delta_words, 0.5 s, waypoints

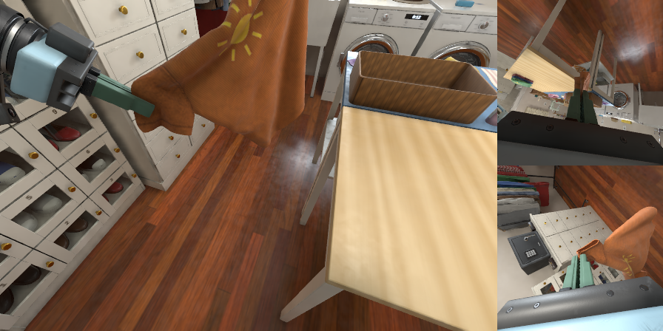R 84 -95 405, -39 63 67, 33 78 -53, 3. L -160 168 273, 71 67 21, -34 7 94, 3. Base. Camera 1172, 0 75 67, 100 0 0

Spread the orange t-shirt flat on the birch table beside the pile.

R right 19 down 44 away 34 tipnear 1 ccw 2 close 3 L right 25 down 9 near 20 tipnear 5 ccw 7 tipleft 6 close 1
